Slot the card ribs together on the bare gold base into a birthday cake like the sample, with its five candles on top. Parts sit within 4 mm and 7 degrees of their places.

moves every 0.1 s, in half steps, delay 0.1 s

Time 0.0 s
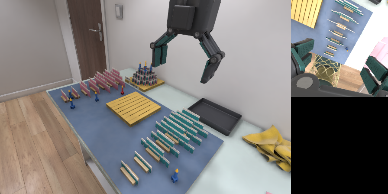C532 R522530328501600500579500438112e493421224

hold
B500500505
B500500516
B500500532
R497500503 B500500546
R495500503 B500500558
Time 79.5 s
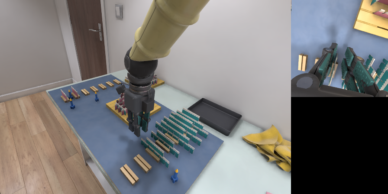C532 R499588340500600500572500569022e535442267

hold
hold
R500510500
R498524500
R498532500
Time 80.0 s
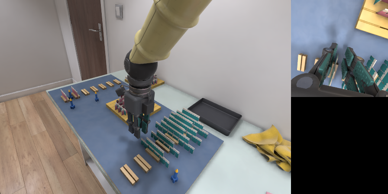C532 R499589339500600500572500570022e535443268

R500534500
R500528498
R500518500
hold
R498502500
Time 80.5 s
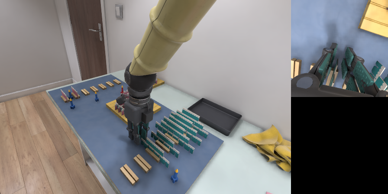C532 R499597339500600500572500570022e533445274

R498500500500500500478
hold
hold
hold
R500496500
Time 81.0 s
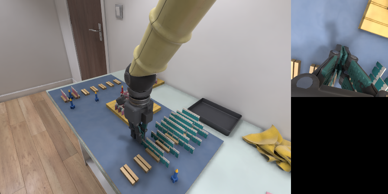C532 R499597340500600500572500570001e533445274

R500486500
R500470500e514494476
R498448500e518488459
R498434500
R500442500
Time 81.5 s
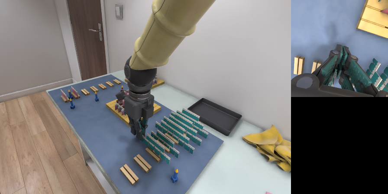C532 R499591340500600500572500570001e535443269

R500462502
R500482502
hold
R500500498
hold
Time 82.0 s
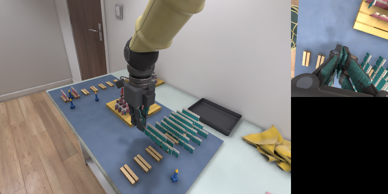C532 R499581340500600500572500570001e537441262

R500498502
R495486513
R493474529
R490454551
R488440569
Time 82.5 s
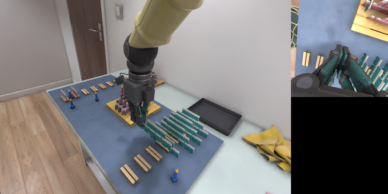C532 R498579343500600500572500570001e536441262

R486438581e492508525
R484446587
R485464593
R484480597
R481492600
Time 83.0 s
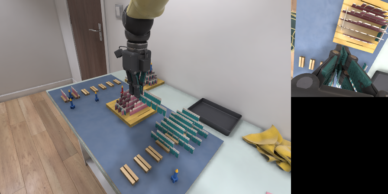C532 R494564365500600499572500570001e533443271

R483500603e475534574
R483502601e477540575
R483502601
R483502601
R482504596
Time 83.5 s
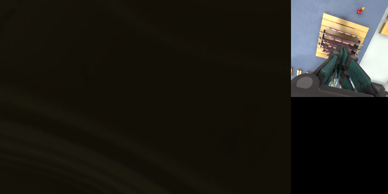C532 R489563392500600499572501570001e525453291

R486510581
R490522561
R494542534
R499556514
R500550502e507522516
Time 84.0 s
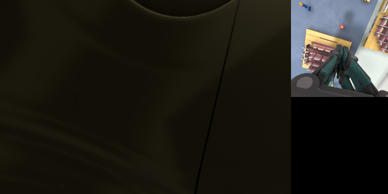C532 R486568412500600499572501570001e517464306

R500534498
R500516498
R500504500
hold
hold
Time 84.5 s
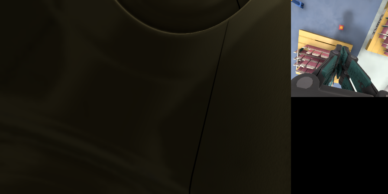C532 R486576412500600500572500570001e518467309

R502504500
R502512500
R500526500
R498538500
R498542500
